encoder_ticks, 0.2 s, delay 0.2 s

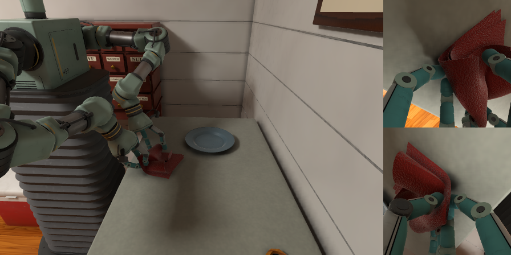R joints 63 61 -94 139 -165 77 77, 389 -205 35, 40 23 -89, -91 24 -35, 0, tips 0 -13 147, 5 2 147, -5 4 147. L joints 92 -5 -122 110 -147 74 102, 401 -111 25, 34 -18 -92, 92 -10 37, 38, tips 0 58 147, 10 -6 147, -10 -6 147. Torso joints 419. Camera 584 -812 500, -3 88 -47, 100 4 1
2760,2744,979,3629,167,2930,2919,0,0,-13,147,5,2,147,-5,4,147,3089,1987,665,3304,371,2889,3213,38,0,58,147,10,-6,147,-10,-6,147,419

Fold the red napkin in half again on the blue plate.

2760,2745,979,3629,168,2930,2919,37,0,15,128,-28,-17,116,29,-17,115,3069,2046,729,3214,664,2794,2980,38,0,59,147,10,-6,147,-10,-6,147,419
